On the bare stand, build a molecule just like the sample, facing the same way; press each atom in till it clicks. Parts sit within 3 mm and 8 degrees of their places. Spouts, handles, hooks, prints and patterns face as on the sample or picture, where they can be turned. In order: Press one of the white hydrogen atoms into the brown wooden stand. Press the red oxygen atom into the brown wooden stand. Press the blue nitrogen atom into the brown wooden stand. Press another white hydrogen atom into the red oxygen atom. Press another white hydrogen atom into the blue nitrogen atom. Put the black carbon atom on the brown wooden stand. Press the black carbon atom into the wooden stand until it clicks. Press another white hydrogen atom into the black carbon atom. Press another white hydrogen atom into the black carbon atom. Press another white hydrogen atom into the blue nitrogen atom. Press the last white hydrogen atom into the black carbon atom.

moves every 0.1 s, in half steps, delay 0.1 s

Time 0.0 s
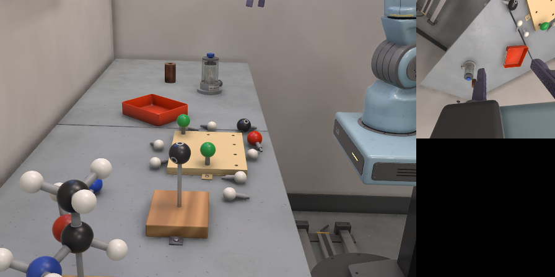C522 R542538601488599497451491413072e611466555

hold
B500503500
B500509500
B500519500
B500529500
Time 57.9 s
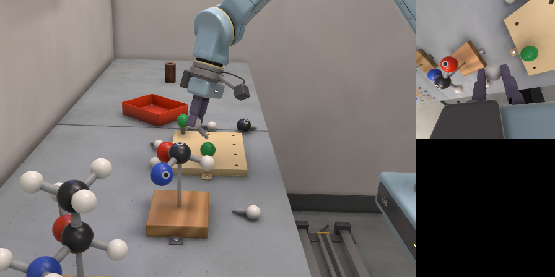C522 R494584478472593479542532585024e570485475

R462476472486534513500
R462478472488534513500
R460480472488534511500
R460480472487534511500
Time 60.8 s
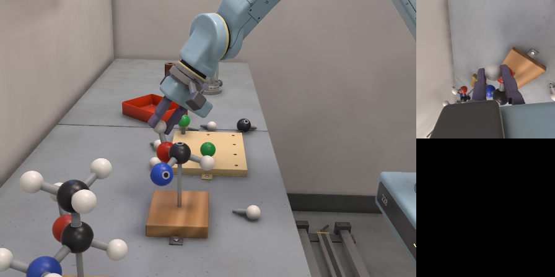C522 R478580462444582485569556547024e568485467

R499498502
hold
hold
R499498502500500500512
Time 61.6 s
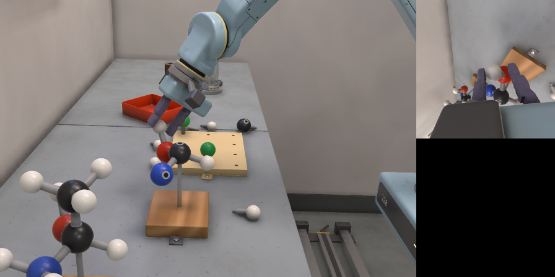C522 R478579462445582484569556546037e568485467

R499496498
R501490504502498499500
R503482518504494499500
R505484539506490500500
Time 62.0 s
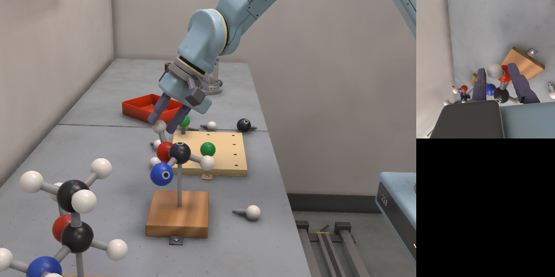C522 R478577464446582484568554549037e569484467

R506492564511484499500
R505502583515478498500
R506508595519474499500
R508512600519472499500
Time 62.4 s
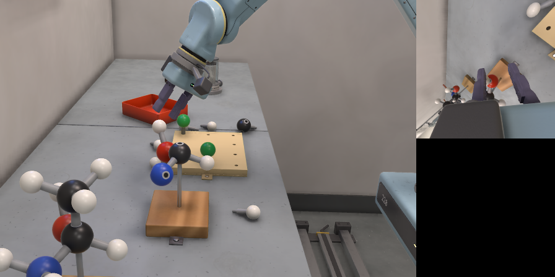C522 R480577480449585485560548564037e570485475

R510512601519472499500
R514516602520474497500
R517518599520474497500
R519520599517474499500
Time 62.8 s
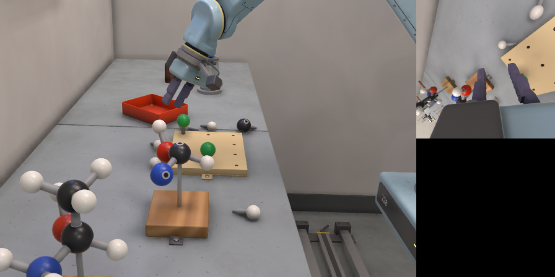C522 R483580502453587488546536581037e570489487

R521524602517474499500
R521528600519474499500
R520530595519474499500
R522536596520474497500
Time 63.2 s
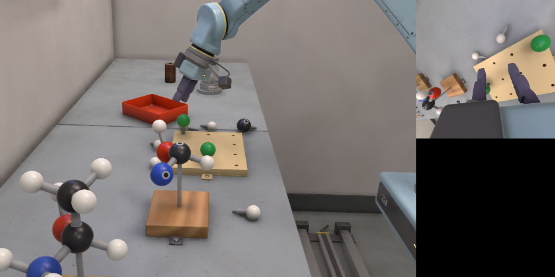C522 R488586523456590491529524593037e571495499

R519540593520474497500
R518546595519474499500
R517550592517474499500
R515552585517476499500
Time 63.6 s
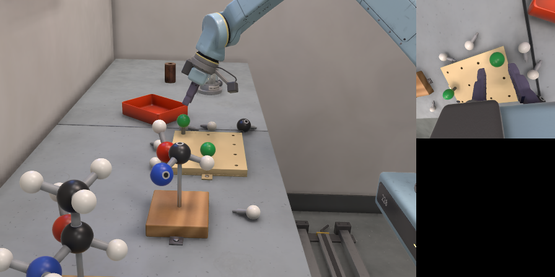C522 R493596544460591495510510599037e571505512

R510550574517478499500
R506546558515482500500
R499538533508490500500
R496524513504494499500
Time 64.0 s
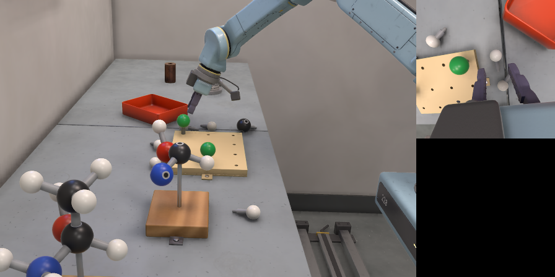C522 R494605556461592498497501600037e571514519

hold
hold
R500500500
hold
R498506499
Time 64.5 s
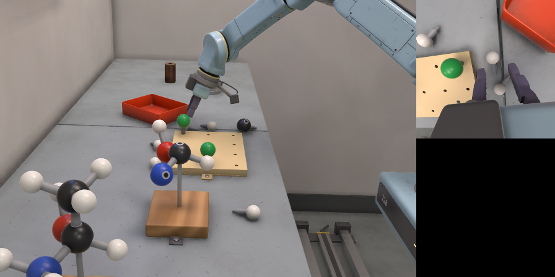C522 R494607557461592498495500600037e570515520

R492518498
R488530499
R486536498
R486534498
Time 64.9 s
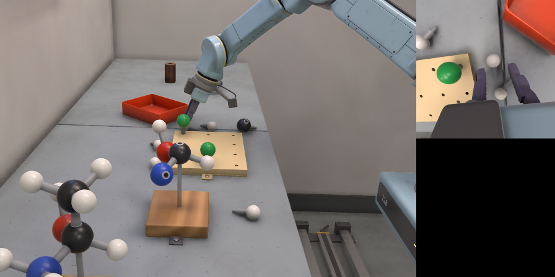C522 R492611556461592499495500600037e567519521

R488530499
R491520502
R495514503
hold
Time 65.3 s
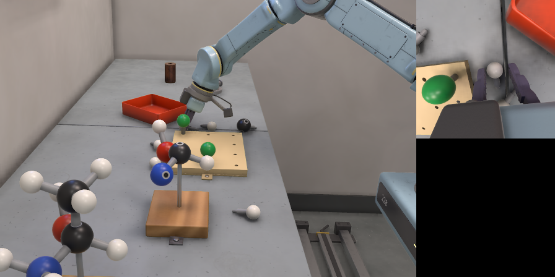C522 R490616556461592498495500600037e566523521

R499502502
R499500502499500502463
hold
hold
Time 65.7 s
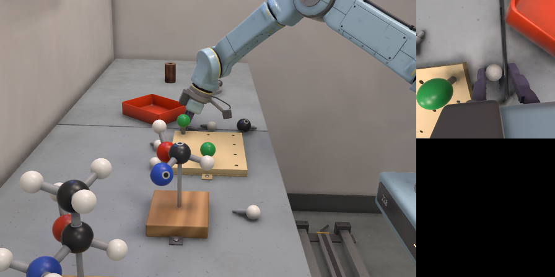C522 R489617557461592498495500600032e566524522

hold
hold
hold
hold
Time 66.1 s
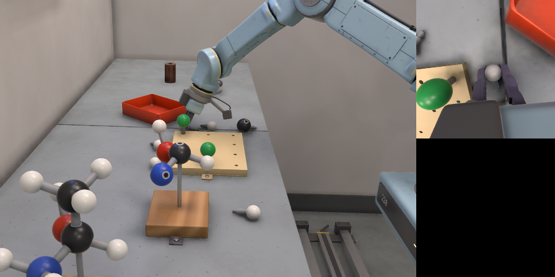C522 R489617557461592498495500600024e566524522

hold
R504482499
R510460495
R517436486
R518424474
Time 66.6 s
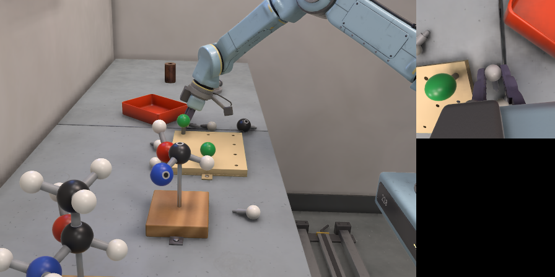C522 R491612556461592498495500600024e568517520

R515426448496500499500
R506438421492498500500
R497452403489498501500
R491464395489498503500
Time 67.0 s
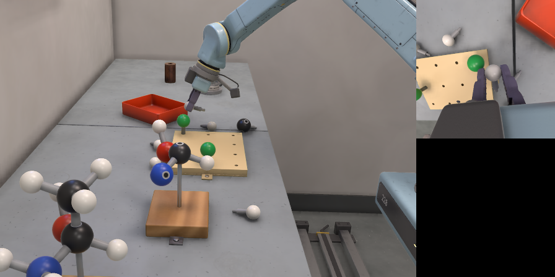C522 R493597543460592495495503600024e572504512

R486470390489498503500
R484470389489498503500
R482466391487498502500
R481464393487498502500
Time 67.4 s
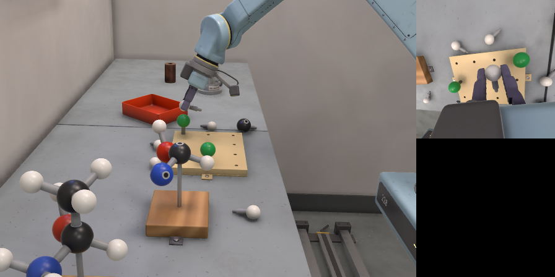C522 R490590519458590487494511599024e573496503

R481462393487498502500
R479458394489498503500
R478458396489498503500
R477460393487498502500
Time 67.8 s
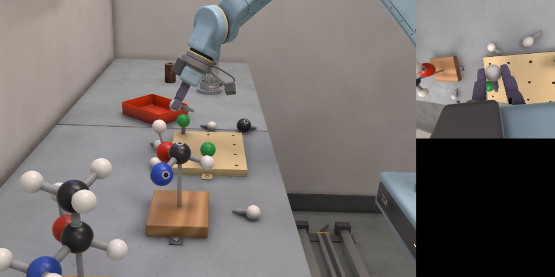C522 R485582497456587479492520598024e573490493

R479464392487498502500
R479470394489498503500
R479472392489498503500
R477478391487498502500
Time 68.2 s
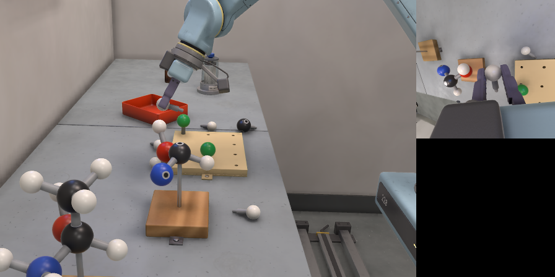C522 R480574473455584470490529595024e571488485

R476488389487498502500
R476498389487498502500
R473512392489498503500
R469526399493498502500
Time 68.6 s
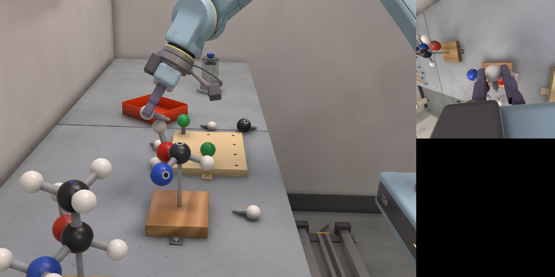C522 R474572449454580462489538592024e565490477

R467542413
R469552433
R479548457
R488536476
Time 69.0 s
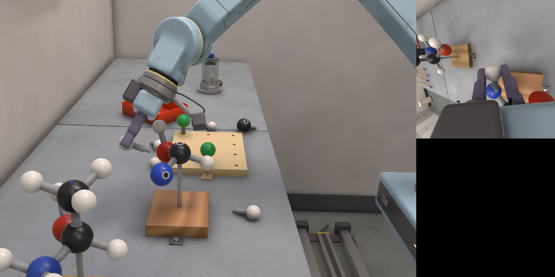C522 R467582432454579460487539591024e555497470

R496520491
hold
hold
hold
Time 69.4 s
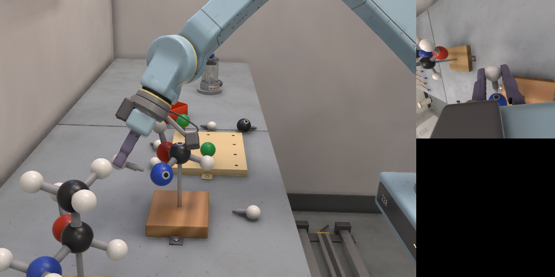C522 R466585430453579460487539591024e554498470

R504498501498502499500
R508496500499502498500
R513498499
R513502498
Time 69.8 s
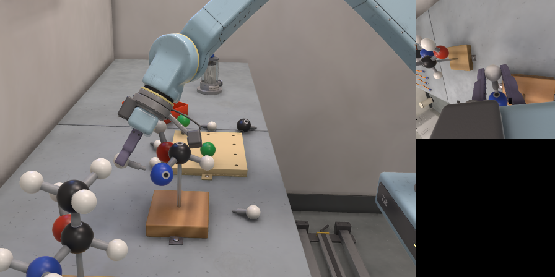C522 R468585430454579460489540591024e555497470

R513504499
R513504499
R515506500
R515504500
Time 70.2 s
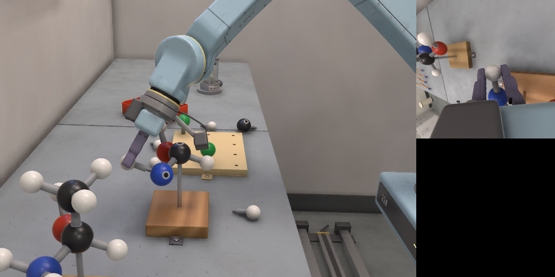C522 R471586430454579460489540591024e556496471

R515504500
R515504500
R516504501
R521506500
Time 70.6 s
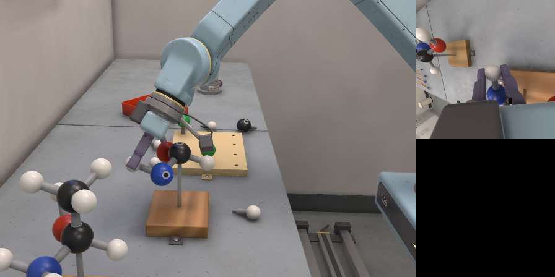C522 R472586430453578460488540591024e557496472

R523506498
hold
R515504500
R506502500
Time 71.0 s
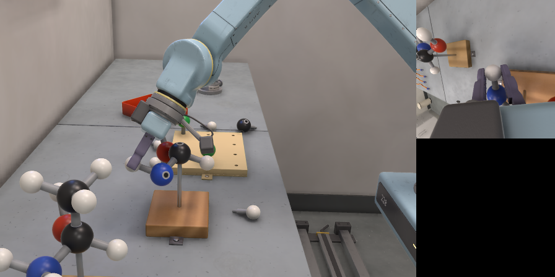C522 R472586430452578460488539591024e557496473

R502500501
R498498499
hold
hold
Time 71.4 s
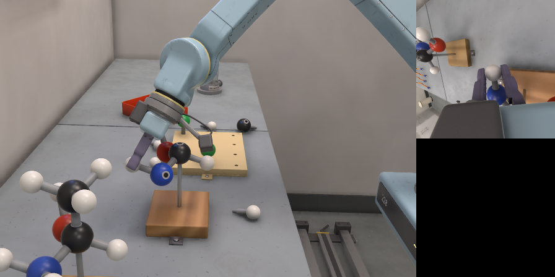C522 R472586430454579459488540591024e556496471

R498498499500502500512
R500498500
R502496499
R504492499
R509482505502498499500
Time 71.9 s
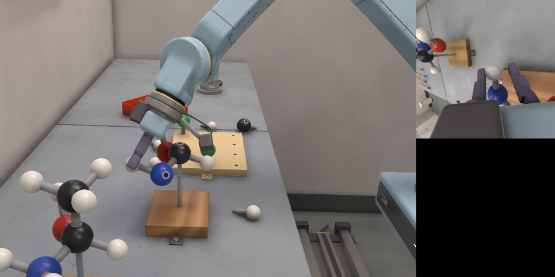C522 R472586430454579460489540591037e557495471

R518470518505496497512
R532454534510490495500
R544446548515486492500
R553452567520484489500
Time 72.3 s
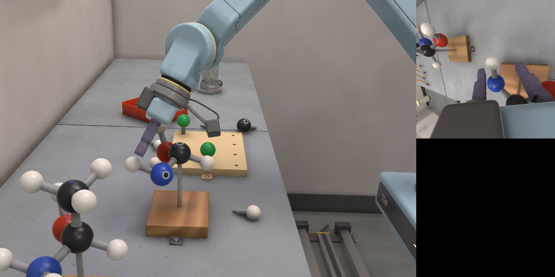C522 R477578435458582462485535592049e565488470

R560468582522482490500
R559492592520480489500
R557510598520480487500
R553524599522480488500
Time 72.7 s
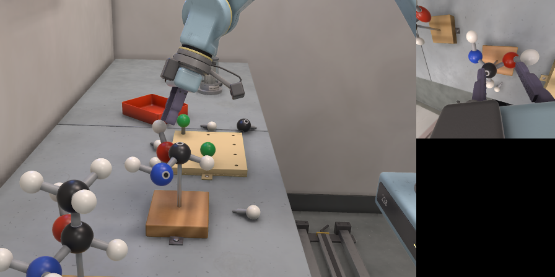C522 R490573452469590470475523594049e574482473

R553530597522480488500
R550532594522482488500
R547536595522482488500
R547538595522480490500
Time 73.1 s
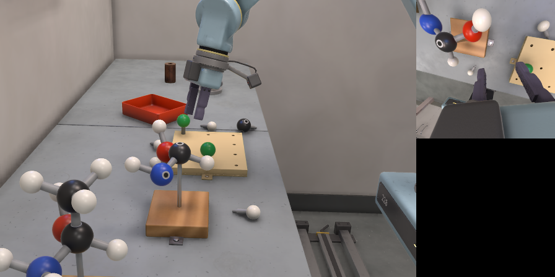C522 R501578471480596480465512593049e576482477

R549540597522480488500
R545540596522482488500
R543540596522482488500
R545538596522480488500
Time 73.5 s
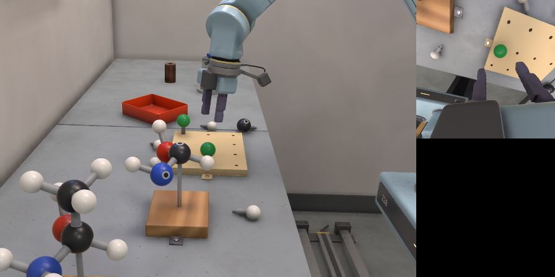C522 R512588494492600496451500587049e575484483

R543534596522480490500
R542534600522480490500
R538532598522482488500
R539530601524480488500
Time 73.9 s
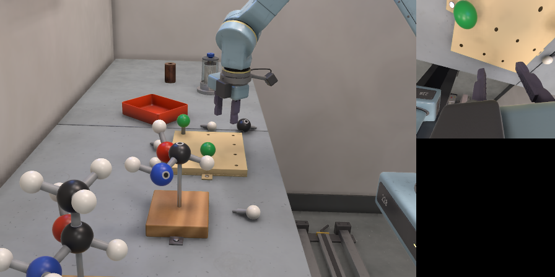C522 R522595515500599511438491578049e573487487

R538528600524480488500
R539526601524480488500
R538524600522480488500
R535522595522482490500
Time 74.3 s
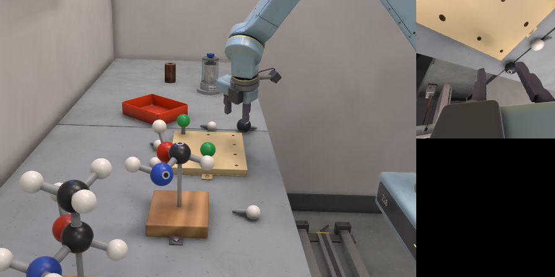C522 R531601536507596529426486566049e570492492

R528522583519484491500
R518522559514488494500
R512520539
R505512518502498499500
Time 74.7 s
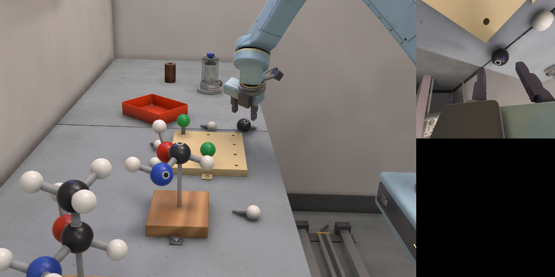C522 R537606552509591540419483556049e566497495

hold
R499500498502500501500
hold
R500500500
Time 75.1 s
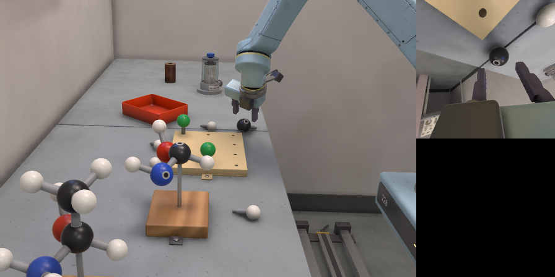C522 R537607554509591541418483555049e566497495

hold
R498510506
R497522512
R497532516
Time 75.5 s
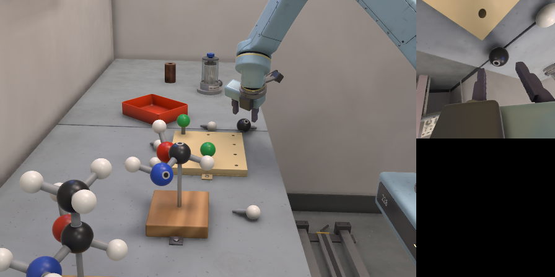C522 R537608554509591541418483555049e564499496

R499534518
R499532516
R501524513
R500516506
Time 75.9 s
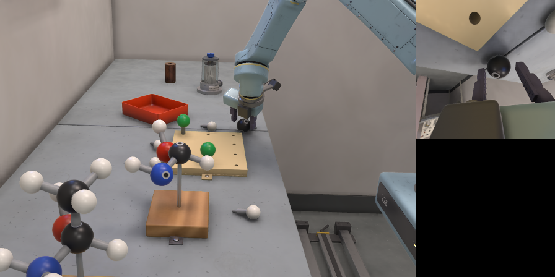C522 R536615558509591541419483555049e562504499

R498508506
hold
R498502501
R498500499500500500460
